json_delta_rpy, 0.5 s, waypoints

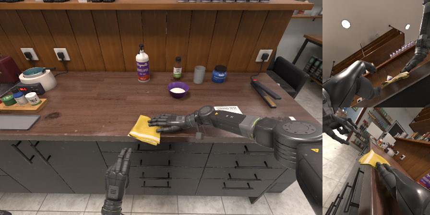R 575 -30 865, 9 35 -93, 22 91 36, 30, tips 56 104 74, 27 144 96, 4 153 102, -18 145 98, -40 123 85. L 411 125 905, 98 -17 -12, -12 2 -99, 49, tips 12 -32 124, 21 -96 126, 4 -96 125, -10 -43 56, -22 -42 51. Base. Head 0 39. Camera 83 0 1445, 77 0 -64, 0 -100 0

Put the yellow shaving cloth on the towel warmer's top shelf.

{"right": {"position": {"x": 0.0, "y": 0.4, "z": -1.4}, "rotation": {"roll": -0.5, "pitch": 0.1, "yaw": 0.0}, "grip": 0.29, "index": {"index_x": 0.4, "index_y": -0.3, "index_z": -0.1}, "middle": {"middle_x": 0.1, "middle_y": -3.0, "middle_z": 5.0}, "ring": {"ring_x": 0.0, "ring_y": 0.3, "ring_z": -0.3}, "little": {"little_x": 0.3, "little_y": -0.4, "little_z": 0.6}}, "left": {"position": {"x": 38.9, "y": -27.4, "z": -2.1}, "rotation": {"roll": -0.1, "pitch": 0.0, "yaw": -3.8}, "thumb": {"thumb_x": 0.5, "thumb_y": -0.4, "thumb_z": 0.0}, "index": {"index_x": -0.1, "index_y": 0.6, "index_z": 0.0}, "middle": {"middle_x": 0.1, "middle_y": -0.1, "middle_z": 0.2}, "ring": {"ring_x": -0.1, "ring_y": 0.3, "ring_z": 0.4}, "little": {"little_x": 0.5, "little_y": 0.2, "little_z": 0.6}}, "base": {"forward": 0.1, "left": -0.1, "turn_left": 0.0}, "head": {"pan": 0.1, "tilt": -0.1}}
